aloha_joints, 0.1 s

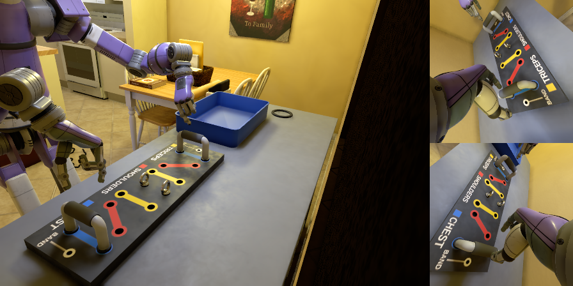R joints 62 40 -43 93 60 -74 -46, 551 -191 176, 30 -30 -91, 31 93 -20, 38, tips 15 11 124, 15 83 125, 6 44 74, -10 40 66. L joints 51 43 -25 93 61 -80 -58, 534 272 176, 30 30 -90, -31 93 21, 38, tips 15 -11 124, 15 -83 125, 6 -44 74, -10 -40 66. Torso joints 512. Base. Camera 1025 -504 545, -40 79 -46, 88 47 6
[0.893, 0.742, -0.435, 1.627, 1.057, -1.394, -1.020, 0.39, 0.015, -0.011, 0.124, 0.015, -0.083, 0.125, 0.006, -0.044, 0.074, -0.010, -0.040, 0.066, 1.083, 0.691, -0.754, 1.619, 1.039, -1.291, -0.796, 0.39, 0.015, 0.011, 0.124, 0.015, 0.083, 0.125, 0.006, 0.044, 0.074, -0.010, 0.040, 0.066, 0.512, 0.000, 0.000, 0.000]

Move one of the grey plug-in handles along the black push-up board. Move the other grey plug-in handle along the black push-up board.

[0.968, 0.666, -0.522, 1.523, 1.051, -1.388, -1.201, 0.40, 0.015, -0.010, 0.124, 0.015, -0.083, 0.125, 0.006, -0.044, 0.074, -0.010, -0.040, 0.066, 1.101, 0.717, -0.771, 1.515, 1.135, -1.274, -1.088, 0.39, 0.015, 0.010, 0.124, 0.015, 0.083, 0.125, 0.006, 0.044, 0.075, -0.010, 0.040, 0.066, 0.512, 0.000, 0.000, 0.000]
